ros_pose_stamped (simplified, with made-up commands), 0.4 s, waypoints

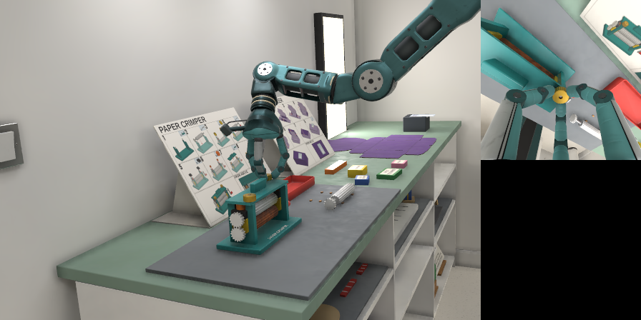R 569 -135 997, 0 0 -100, -29 -96 1, 22, tips 0 -20 151, 17 10 151, -16 9 151. Base. Camera 560 1089 1277, 6 -98 -19, -100 -4 -7
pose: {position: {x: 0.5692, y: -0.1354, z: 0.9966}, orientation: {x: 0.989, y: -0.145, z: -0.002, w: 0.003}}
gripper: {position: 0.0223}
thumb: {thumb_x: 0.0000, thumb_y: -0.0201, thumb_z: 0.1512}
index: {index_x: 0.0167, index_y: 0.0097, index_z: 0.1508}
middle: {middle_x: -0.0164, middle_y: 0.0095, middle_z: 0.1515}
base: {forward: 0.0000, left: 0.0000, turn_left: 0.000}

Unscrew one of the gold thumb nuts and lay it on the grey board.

pose: {position: {x: 0.5704, y: -0.1352, z: 0.9970}, orientation: {x: 0.996, y: -0.088, z: 0.002, w: -0.001}}
gripper: {position: 0.0243}
thumb: {thumb_x: 0.0000, thumb_y: -0.0211, thumb_z: 0.1513}
index: {index_x: 0.0181, index_y: 0.0109, index_z: 0.1513}
middle: {middle_x: -0.0175, middle_y: 0.0095, middle_z: 0.1515}
